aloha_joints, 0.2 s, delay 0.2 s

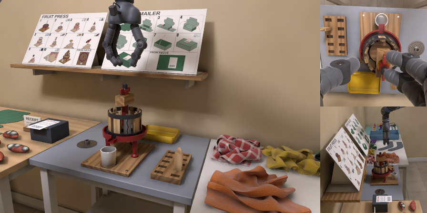R joints 150 19 -122 101 -74 54 57, 663 -56 372, -1 -1 -100, -27 96 0, 36, tips 0 -32 177, 15 27 178, -15 27 178. Torso joints 453. Base. Camera 141 -580 395, 79 56 -24, 59 -81 3
[2.622, 0.326, -2.124, 1.757, -1.287, 0.936, 1.003, 0.24, 0.000, -0.032, 0.177, 0.015, 0.027, 0.178, -0.015, 0.027, 0.178, 0.453, 0.000, 0.000, 0.000]

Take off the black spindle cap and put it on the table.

[2.618, 0.256, -2.106, 1.683, -1.285, 0.967, 0.984, 0.18, 0.000, -0.028, 0.176, 0.015, 0.027, 0.178, -0.015, 0.027, 0.178, 0.453, 0.000, 0.000, 0.000]
